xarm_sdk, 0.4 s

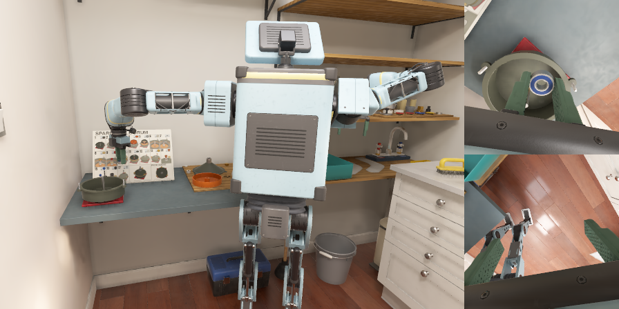R 326 -349 1117, 0 0 -100, 0 -100 0, 110. L 45 737 971, 0 -1 -100, -53 -85 1, 30. Base. Camera -1169 5 1359, 95 16 -25, 17 -99 3
right.set_servo_cartesian([325.9, -348.5, 1117.2, 180.0, 0.0, 0.0])
right.set_gripper_position(850)
left.set_servo_cartesian([45.0, 736.9, 970.5, 179.6, -0.3, -32.1])
left.set_gripper_position(233)
base.move(0.0, 0.0, 0.0)

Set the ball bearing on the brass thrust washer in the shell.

right.set_servo_cartesian([325.9, -348.5, 1117.4, 180.0, 0.0, 0.0])
left.set_servo_cartesian([-19.1, 792.1, 947.9, 179.8, -0.1, -32.1])
left.set_gripper_position(138)
base.move(-0.2, 0.0, 0.0)
